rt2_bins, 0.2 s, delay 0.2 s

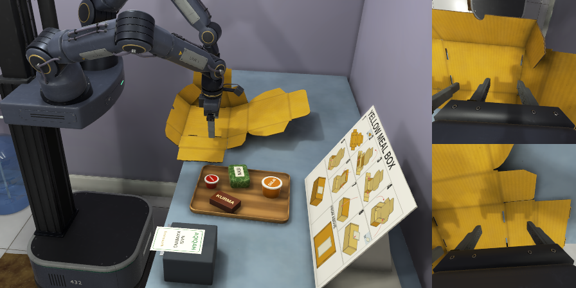R 538 -88 855, 2 13 -99, 0 -99 -13, 100. L 503 90 889, 0 1 -100, -3 100 1, 60. Base. Camera 684 -1390 1593, -9 84 -53, 99 11 2

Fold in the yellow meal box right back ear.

0 157 114 137 150 124 121 22 128 128 109 126 129 128 116 128 128 128
